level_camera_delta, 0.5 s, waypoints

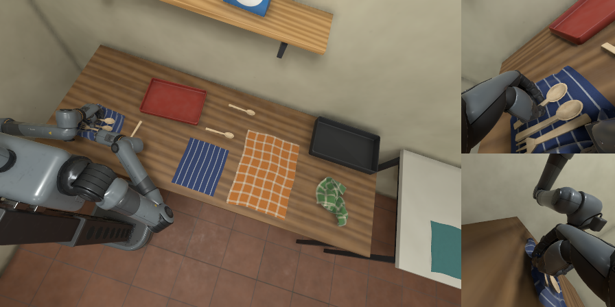R -509 1109 443, -46 81 36, -84 -53 12, 0, tips 17 41 122, 24 54 123, 6 52 123, -14 43 56. L -550 1123 560, 1 100 0, -17 0 -99, 6, tips 17 -35 124, 25 -58 124, 6 -57 124, -13 -40 60. Base. Camera 1146, 11 94 33, 99 -11 0

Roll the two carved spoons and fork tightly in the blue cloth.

R500500500t501508497i500495498m500497498r500500500 L497486486500507500494t500495499i500503499m500503499r500498498 B500500500
